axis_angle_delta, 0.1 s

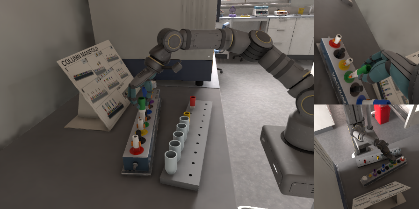R 612 110 137, 0 0 -100, 86 52 0, 16, tips 13 24 105, 20 53 105, 5 51 106. Base. Camera 431 689 431, 19 -87 -44, -98 -20 -4

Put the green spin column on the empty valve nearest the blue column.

position: 0.0 0.0 0.7; gripper: 1.8; thumb: 0.0 -0.2 -0.1; index: 0.0 0.2 -0.1; middle: 0.0 0.2 -0.1
base: 0.0 0.0 0.0
